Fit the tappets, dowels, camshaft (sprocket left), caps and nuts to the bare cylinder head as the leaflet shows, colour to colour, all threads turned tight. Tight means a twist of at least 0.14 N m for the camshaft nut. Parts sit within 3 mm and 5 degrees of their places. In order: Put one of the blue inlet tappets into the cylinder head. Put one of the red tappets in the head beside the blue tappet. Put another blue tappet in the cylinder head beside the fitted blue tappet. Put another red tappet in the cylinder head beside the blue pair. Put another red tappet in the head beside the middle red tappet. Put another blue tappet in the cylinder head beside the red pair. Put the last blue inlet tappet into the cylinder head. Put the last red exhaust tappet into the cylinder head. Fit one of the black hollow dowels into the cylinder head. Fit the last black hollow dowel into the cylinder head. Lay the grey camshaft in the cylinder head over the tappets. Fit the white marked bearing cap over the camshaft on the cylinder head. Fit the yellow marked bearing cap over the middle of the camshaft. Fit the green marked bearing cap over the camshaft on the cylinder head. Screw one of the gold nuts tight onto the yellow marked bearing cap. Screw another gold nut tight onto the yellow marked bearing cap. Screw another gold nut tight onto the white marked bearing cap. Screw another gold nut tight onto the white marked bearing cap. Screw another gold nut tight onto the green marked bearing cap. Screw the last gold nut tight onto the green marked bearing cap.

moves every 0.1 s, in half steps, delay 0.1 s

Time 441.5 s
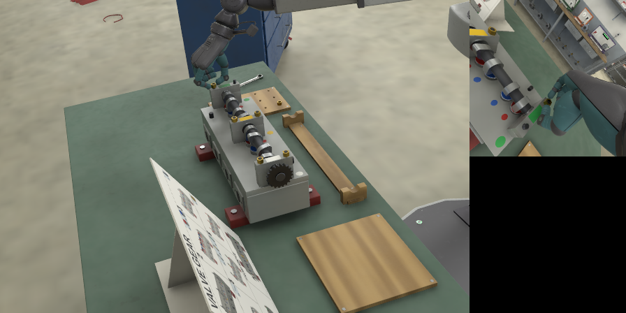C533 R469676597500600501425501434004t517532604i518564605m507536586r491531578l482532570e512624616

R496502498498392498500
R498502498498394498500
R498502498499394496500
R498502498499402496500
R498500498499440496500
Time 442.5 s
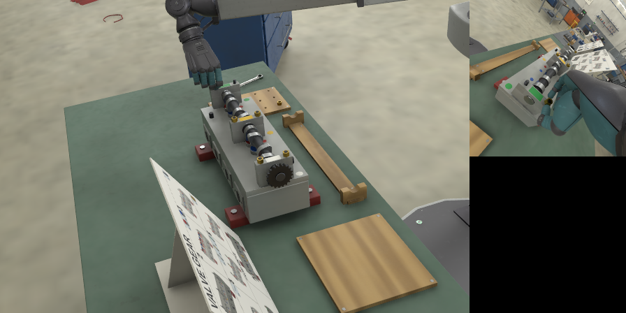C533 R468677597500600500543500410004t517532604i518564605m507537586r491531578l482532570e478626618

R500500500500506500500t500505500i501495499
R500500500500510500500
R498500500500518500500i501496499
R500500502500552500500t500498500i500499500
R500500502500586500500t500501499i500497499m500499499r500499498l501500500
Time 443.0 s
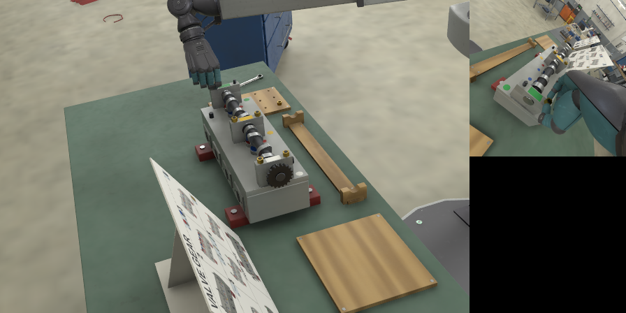C533 R468677597500600500535500406000t517535604i519560604m507537586r491531578l482532570e480626619

R502500502500602502500t501503497i501495497m500498496r500499496l501499497
R500500502500604502500t501506497i501494497l502499496
R502500502500606502500m500498496r500499496l502499496
R502500502500606502500t501506498i501493497m500498496r500499496l502499496
R504498502502606502500m500498496r500499496l501499496
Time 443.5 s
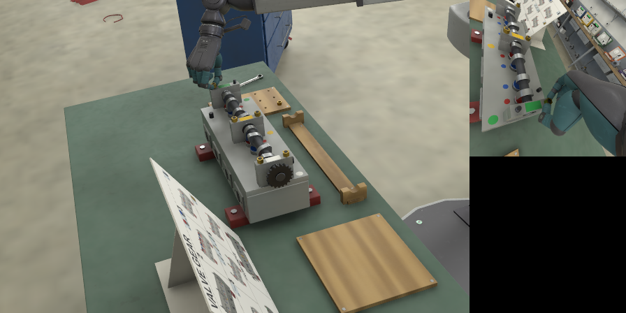C533 R468677597501600500446501416000t518535603i519559604m507535582r491531575l483531566e504625620

R504500500502606502500m500499496r500499496l501499496
R502500500502604502500t500506497i501493496m500499496r500499496
R504500499502606502500m500499496r500499496l500500498
R504500499504606502500m500499496r500499496l500500498
R502500498504604502500m500499496r500499496
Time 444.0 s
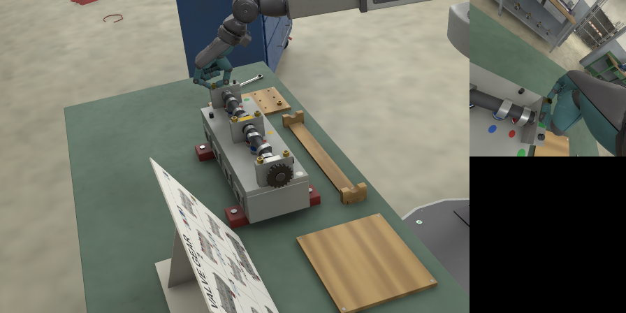C533 R469677598501600498400501501000t517536604i519559604m507533576r492529570l484530560e521625602

R502498498504606502500
R500498498504606500500t501505497m500500497r500500496l500501499
R500500498502606500500
R500500498502606500500
R498500498502606498500m500501498r500500497l500501500
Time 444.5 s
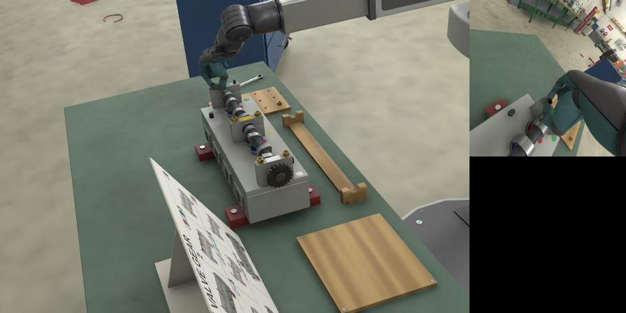C533 R470677597499600498447501585000t517536604i519559604m507532571r492528566l483530557e513625581

R499498496502606498500
R499498496502606498500
R498500498500598496500
R498498498500562496500
R498498500
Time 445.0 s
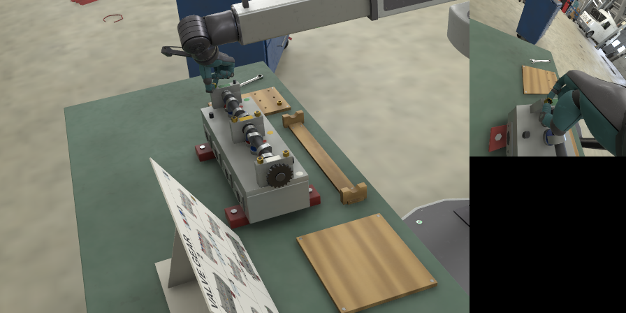C533 R470677597498600500542501591000t518536604i519559604m507533570r492528564l483531557e487626575

R500498500500504498500
hold
hold
R498498500500498500500t500504498i501495497
R498498500500494500500t500501499i500498499r500500499
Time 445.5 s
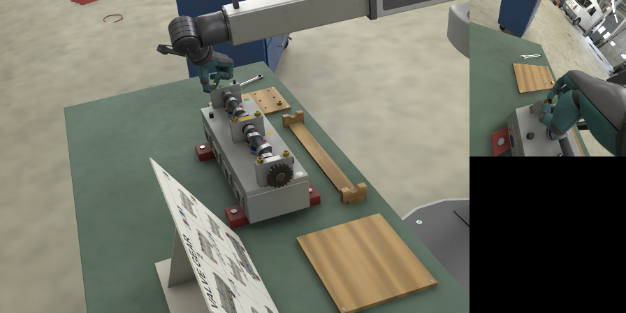C533 R470677597500600500550500587000t518536604i519559604m507533570r492528564l483531557e484626575

R500496500500490500500t500499500i500501500r499500500
R500496500500482500500r499500500
R500496502500448500500t500499500r500500499
R500496502500414500500t500499500i500501500r501500500
R502498502500398500500t500496501i499502500
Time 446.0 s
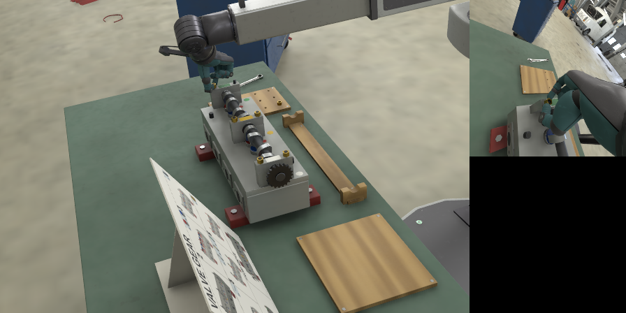C533 R469676597500600500530500595000t517535604i518561605m507533570r492528565l483531557e490625574

R500498504500394500500t500495499i499503500
R500500504500394500500t500497500
R500500502500394502500t500500499m500500503r499500503l500500502
R500500502500396502500t500501500m500501510r499501505l500500508
R498500504500396502500m500500509r499501505l500500506
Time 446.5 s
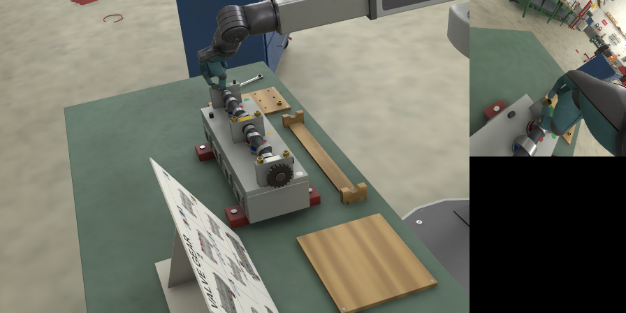C533 R469676597501600500436501577003t518530604i518564605m507533570r493528565l483531557e514625582

R498500504498394502500i500499500m500501506r499502508l500501508
R498500504498394502500m500501503
R498500502498396502500m500501503r500502505l500501504
R496502501498394500500m499501503r500501503l500501502
R494500501496394500500m499501503l500501502
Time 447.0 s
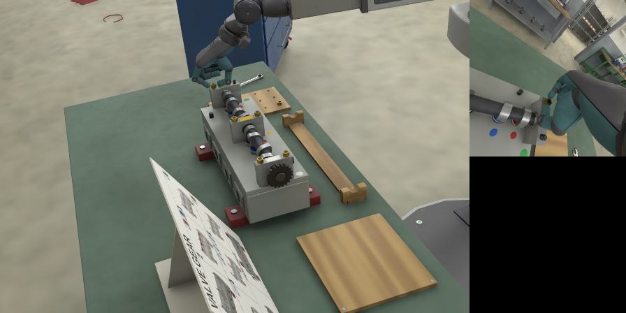C533 R469676597501600501401501488003t518531604i518564605m507534580r491530576l482532567e521624604

R494500501496394500500m500501503l500500503
R496500500496394500500m500501503l500500503
R496502498496394498500m500501503l500500502
R496502498498394498500m500501503
R498502498498394498500m500501502
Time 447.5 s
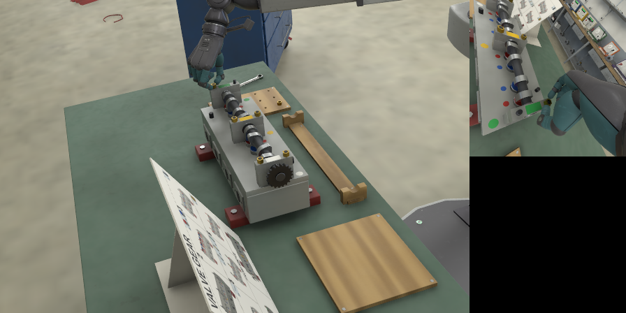C533 R468676597500600501457501410003t518531604i518564605m507535584r491531578l482532570e502625621

R498502498499394496500
R498502498499400496500
R498500498499438496500
hold
hold
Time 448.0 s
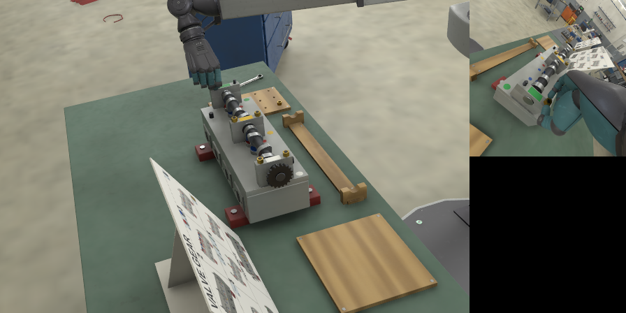C533 R468677597499600500541500409004t518531604i518564605m507536586r491531578l482532570e479625619

hold
Rt500502500i500498499
R500500500500504500500t500505500i501495499
R500500500500508500500
R500500500500518500500i501495499
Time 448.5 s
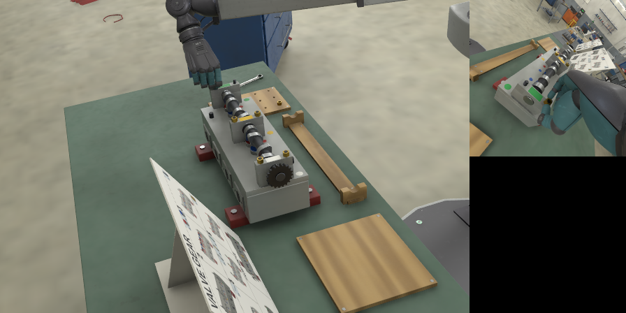C533 R468677597500600500540500408000t517534604i519561604m507536586r491531578l482532570e478626619

R500500502500552500500t500499499i500499499
R500500502500588500500t500502498i500497498m500500499r500500498l500500499
R500500502500604502500t501504497i501495497m500498496r500499496l501499497
R500500504500604502500t501506497i501494497l502499496
R502500502500604502500t501506497i501493497m500498496r500499496l502500496
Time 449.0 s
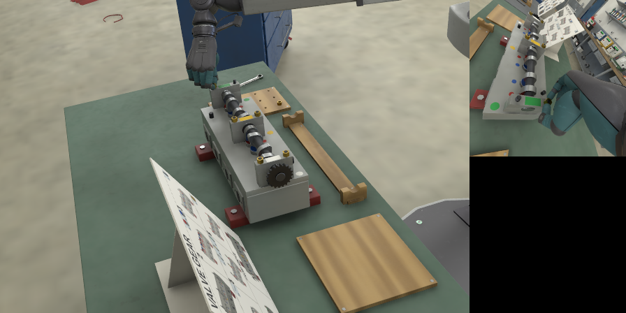C533 R468677597501600500473500404000t518535604i519559604m507535584r491531576l482532568e494625622

R502500502502606502500t500506497m500498496r500499496l502500496
R504500500502606502500m500498496r500499496l501499496
R504500500502604502500m500499496r500499496l501499496
R502500500502606502500m500499496r500499496l500499496
R502500498502604502500m500499496r500499496
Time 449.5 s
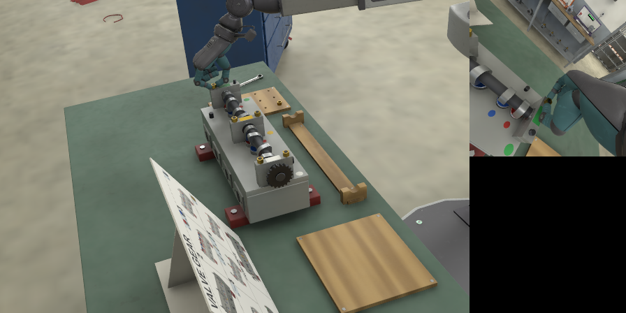C533 R469677598502600499404502471000t517536604i519559604m507532578r492529571l484530561e517625611

R502500498502604502500m500499496r500499496l500500498
R502500498504606502500t501505497m500500496r500499496l500501498
R502500498504606502500
R500500498504608500500m500500497r500500497
R500500496502606500500
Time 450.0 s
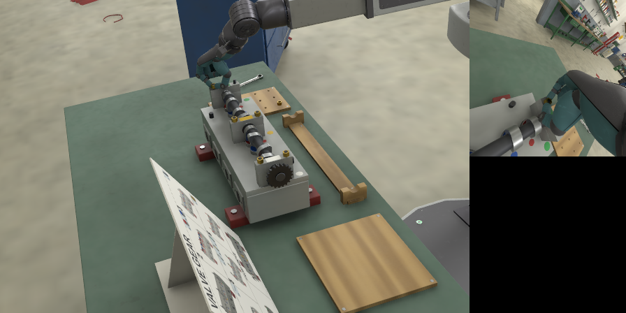C533 R470677598500600498424501566000t518536604i519559604m507532573r492528566l483531557e519625589

R499500496502604500500i502493496m500501498r500501497
R498500498502604498500
R498500498502606498500
R496500498502608498500
R496500498500598496500
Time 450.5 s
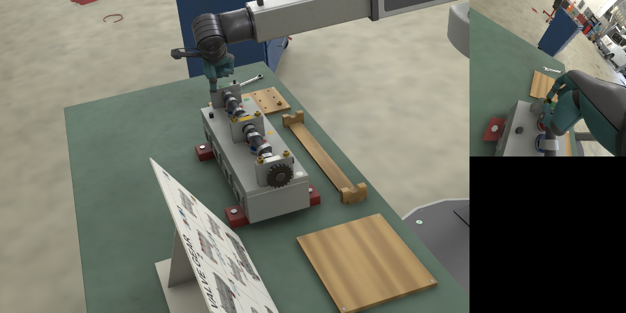C533 R470677597498600499515501599000t518536604i520559605m507533570r492529565l483531557e498626574

R498498498500560496500
R498498500
R498498500500504498500
Rt501504497i500494496m500500499r500500498
Rt501503498
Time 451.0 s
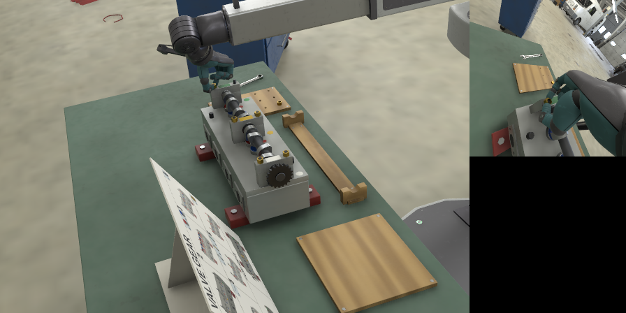C533 R470677597499600500550500587000t518536604i520559605m507533570r492529565l483531557e484626575

Rt500503498i500495497r500500499
R498498500500498500500t500501499i501498499m500500501
R498498500500496500500t500499500i501500500r500500501l501500500
R500498500500492500500i501500500r499500500l500500499
R500496500500480500500t500499500i500501500r499500500l499500500
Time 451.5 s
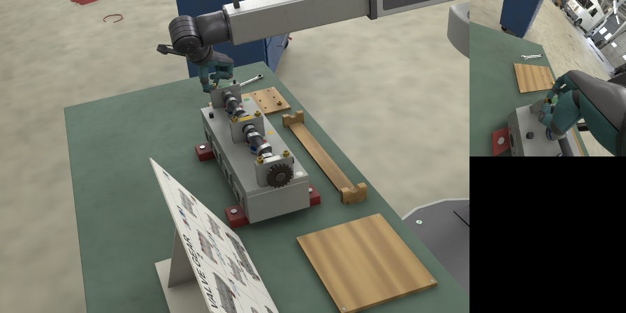C533 R470677597499600500548500588000t518535604i519561605m507533571r492529565l483531557e484626575

R500496502500448500500t500498500i500501500r500500499l500500501
R500498504500414500500t500496500i500503500l500500501
R502498502500398500500t500497500
R502498502500396500500m500500501r500500501
R500500504500394500500i499501500m500501508r500501506l500500506
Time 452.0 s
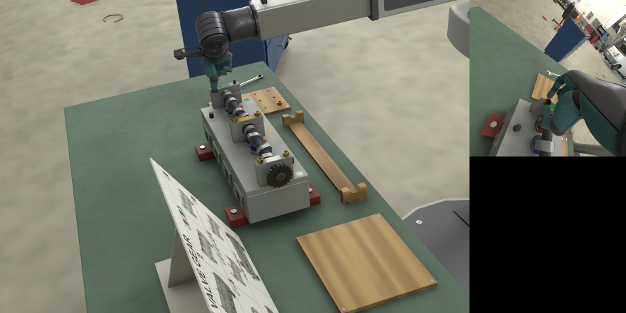C533 R470676597500600499483501598002t518531604i520564605m507533571r492528565l483531557e500625575

R500500504500394502500m500502509l500500509
R500500502500396502500m500502509l500499508
R498500502500396502500m499502508r499501503l500501506
R498502504498396502500m499502507r499501503l500502504
R498502504498396502500r499501503l500502505
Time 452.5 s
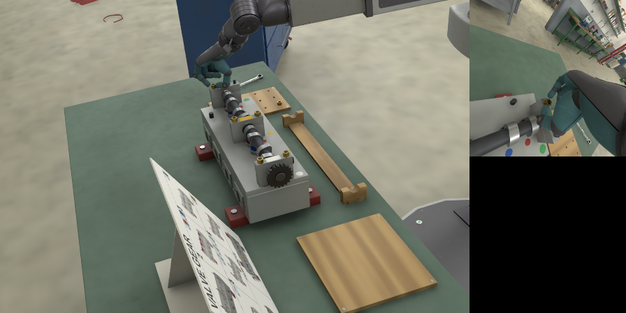C533 R469676597501600500408501538004t518531604i519564605m506535583r492530572l482531566e520624590

R496500503498396502500r500501503
R496500501498396500500r500501503
R496500501496394500500
R496500500496394500500
R496500500496394500500
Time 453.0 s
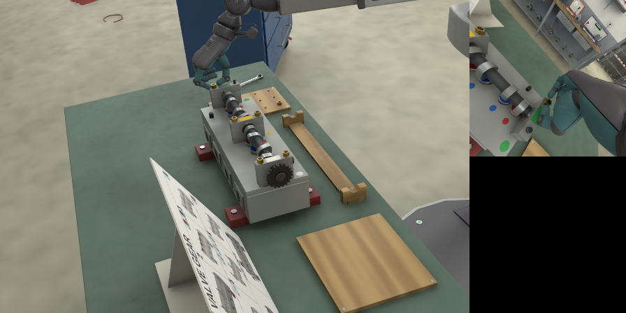C533 R469676598501600501418501443004t518531604i519565605m506536586r492532577l482532570e516624612

R496500500496400498500
R496502500496424498500
R498504498496452498500
R500504500498478498500
hold
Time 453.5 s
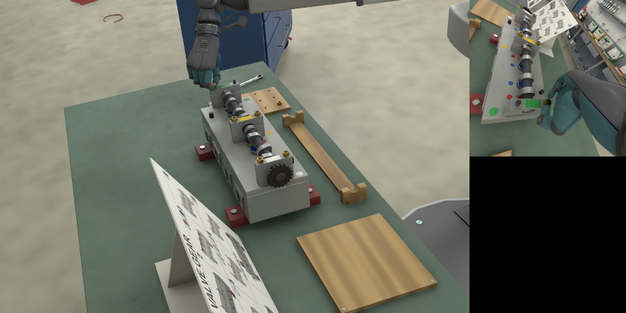C533 R468677597500600500474500404004t518531604i519565605m506536586r492532578l482532570e497625622

hold
R498500500500500500500
hold
Rt500502500i500498500
R500500500500502500500t500505500i500495499
R500500500500504500500i500495499
R500500500500508500500i500495499
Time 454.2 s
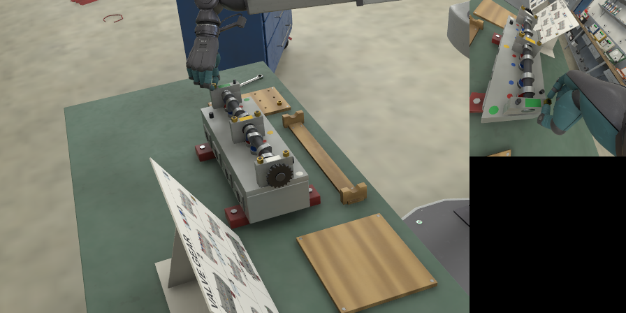C533 R468677597500600500474500404000t518534604i519562605m506536586r492532578l482532570e497625622

R500500500500518500500t500497500i501495499
R500500500500554500500t500499499i500498499
R500502502500590500500t501503497i501496497m500499497r500499497l501500498
R502500502500606500500t501506497i501495496m501498496r500499496l502499496
R504500502502610502500m501498496r500499496
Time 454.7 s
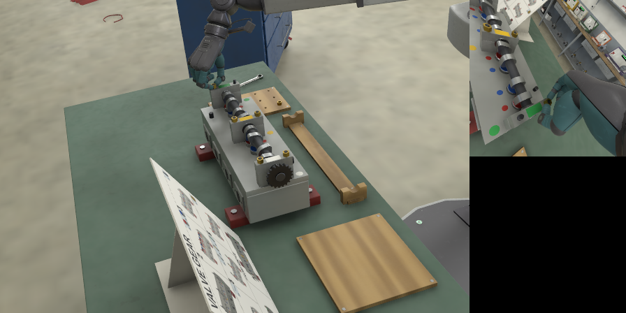C533 R468677598501600500430501429000t518534603i519559604m506536585r492531576l482532569e507625619

R504500500502608502500t500506498i501493497m500498496r500499496l502500496
R502498498502608502500m500498496r500499496l501499496
R502498498502608502500m500499496r500499496l501499496
R502500498502608502500t500505497m500499496r500499496l501499496
R502500498504608502500m500499496r500499496l501500496
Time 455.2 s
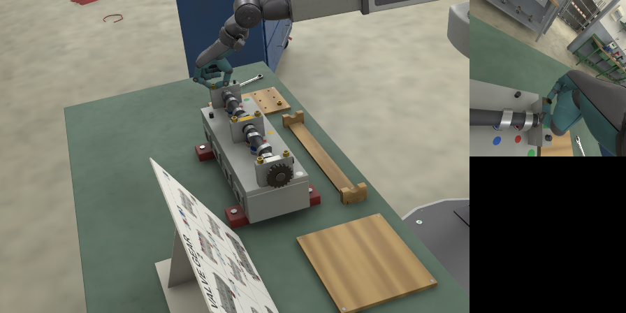C533 R469677598501600498406502534000t518536604i519559604m507533578r492530570l483530562e521625595

R502498498504608500500m500499496r500499496
R500500498504610500500m500499496r500499496l500500498
R500500496504610500500m500500496r500500496l500501498
R499500496502610500500
R499500496500610498500
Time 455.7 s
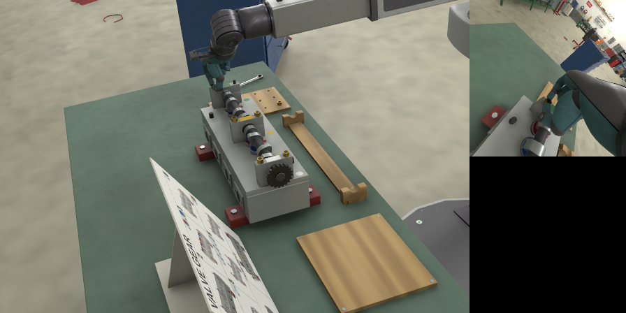C533 R470677597499600499472501596000t518536604i519559605m507532573r492529566l483531557e509626578

R498500498500610498500i502493495m500500498r500500497
R498500498502602498500
R498498498502564496500
hold
hold
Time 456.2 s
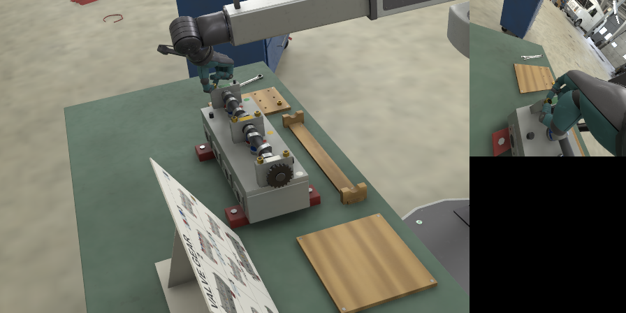C533 R470677597499600501550500587000t517536604i520559604m507532570r492529564l483531556e485626575

hold
R498498500498498500500t500502499i500496498r500500499
R500498500500496500500t499500500i499500500r500500501
R500496500500492500500t500499500i500501500r499500500
R500496500500482500500r500500499
R500496500500448500500t500499500i501500500r500500499
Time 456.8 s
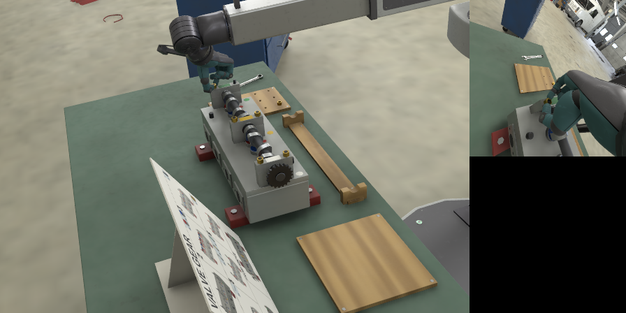C533 R470677597500600500547500588000t517535605i519561605m507532570r492529565l483531557e485626575

R500496502500414500500t500498500i500501500
R500498502500400500500t500496500i500503500
R500500502500398500500t500497500
R500500504500398500500
R500500504500396502500i499501500m500501506r500500503l500500502
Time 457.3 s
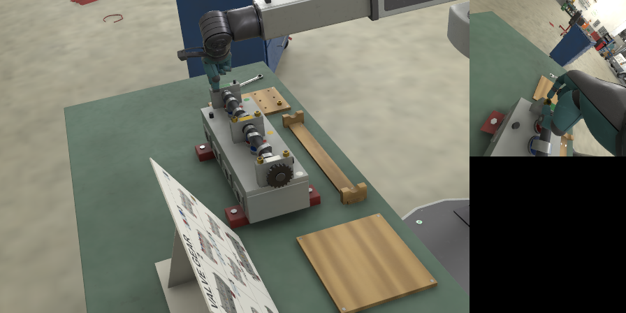C533 R469676597501600499474501597001t517532604i520564605m507532570r492529564l483531557e505625576

R500500502500398502500i499500500m500502510l500500508
R500500504500398502500m500502511r499501509l499500510
R498500504498396502500m499503509r499501506l500500505
R498500502498398502500m499502507r499501504l500500505
R496500501498396502500r500501503l501500504
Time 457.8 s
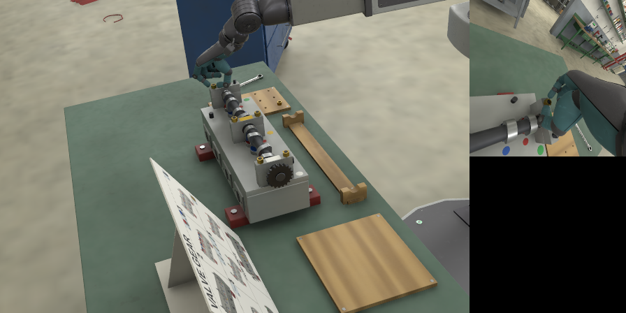C533 R469676597501600500405501532003t517531604i519564605m507534582r492529572l482531565e521624594

R496500501496396500500m500501503r500501503
R496500501496398500500r500501503l500501502
R496500501496398500500r499501502l500501502
R496500500496396500500l500501502
R496500498496402500500l500501502
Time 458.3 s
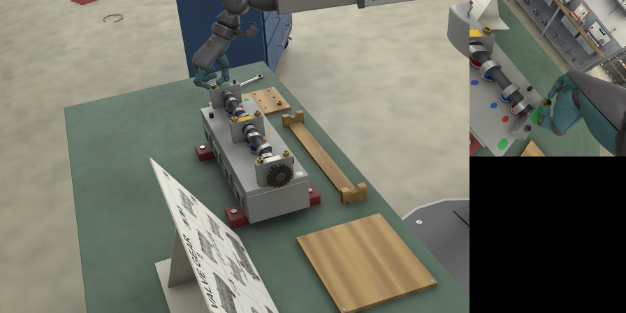C533 R469676597501600501421501438004t517531604i519564605m506536587r492531577l482531569e513624615

R496502500496426500500
R496504500498452498500
R498504500498476498500
hold
hold
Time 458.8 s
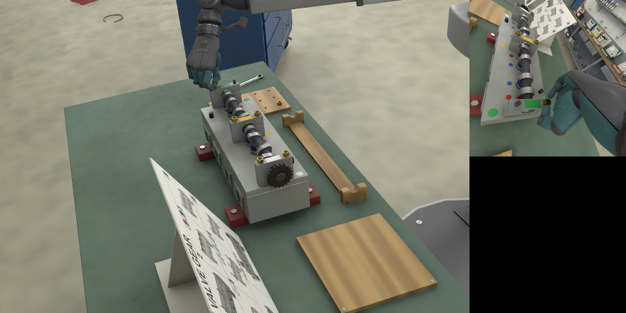C533 R468677597500600500470500405004t517531604i519564605m506536587r491531578l482532570e498625622

R500500502500502500500t501502500i500498500
R500500502500506500500t500505500i500495499
R500500500500510500500
R500500500500518500500i500495499
R500500500500552500500t500498499i500499499
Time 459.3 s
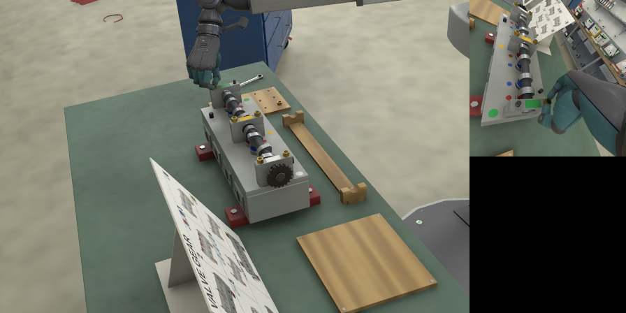C533 R468677597500600500466500406000t517535604i519561604m506536587r491531578l482532570e499625622

R502502502500588500500t501500498i501497498m500500499r500500499l501500500
R504502502502604500500t501503497i501496497m500498496r501499496l501499497
R502500500502608500500t501505497i501494497l502499496
R502498500500608502500m500498496r500499496
R502498500501608504500t500505498i501493497m500498496r500499496l502500496
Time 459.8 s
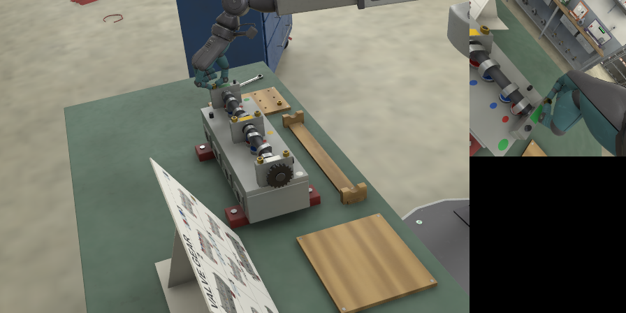C533 R469677598502600500410501457000t518535603i519559603m506535584r492531576l482531567e516625612

R502498498502606502500m500498496r500499496l501500496
R502498498502608502500m500499496r500499496
R502500498504608500500m500499496r500499496l501499496
R500500498504608500500m500499496r500499496l501500496
R500498498502608500500m500499496r500499496
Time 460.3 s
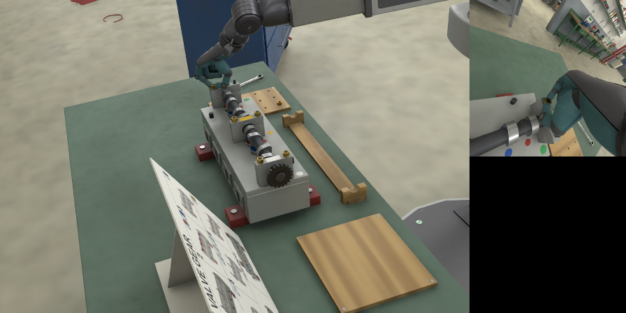C533 R470677598500600498416501555000t518536604i519559604m506533578r492529571l483531562e519625589

R500500498502608500500m500499496r500499496l500500498
R499500496502608498500t500505497m500500496r500500496l500500498
R499500496502608498500
R498500498502608498500
R498500498500600498500m500501498r500500497
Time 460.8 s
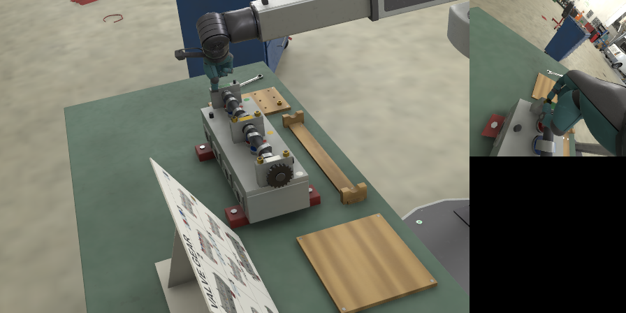C533 R470677597498600499504501600000t517536604i519559604m507532572r492528566l483531557e498626574

R498498498500562496500
R498498500500524496500
hold
hold
R500498500500496500500t500504498i501495497
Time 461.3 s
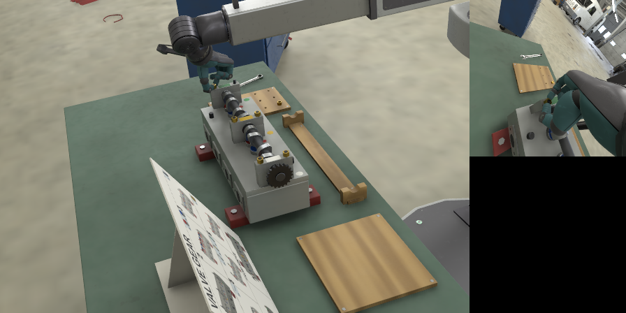C533 R470677597500600500550500586000t517536604i519559604m507533570r492528564l483531556e484626575

R500498500500494500500t500501499i500498499r500500499
R500496500500492500500t500499500i500501500r500500501
R500496500500482500500r499500500
R500496502500446500500t500499500i500501500r500500499
R500496502500410500500t500499500r500500499
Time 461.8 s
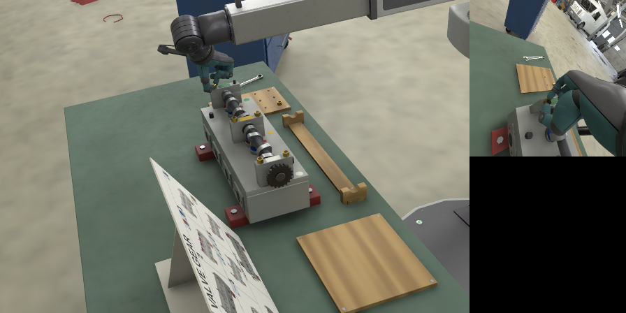C533 R470677597500600500543500591000t517535604i518561605m507533570r492528565l483531557e486625575

R502498502500392500500t500496500i500503500
R500498502500390500500
R500500504500392502500t500498500
R500500504500390502500m500501506r500500503l500500505
R500500502500390502500m500501511r499501506
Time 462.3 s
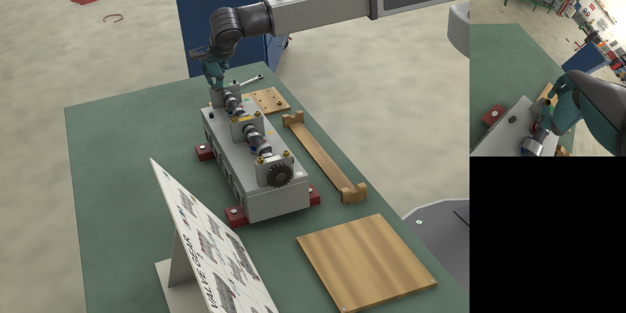C533 R470676597501600499450501587002t518531604i519564605m507533570r492528565l483531557e511625580

R498500502500392502500m500502511l499501509
R498500504498392502500m500503510r499503506l500501506
R496500503498396502500r500502505
R496502503498422504500r500501503l500501502
R496504503498452502500m500501502r500501503l500501502
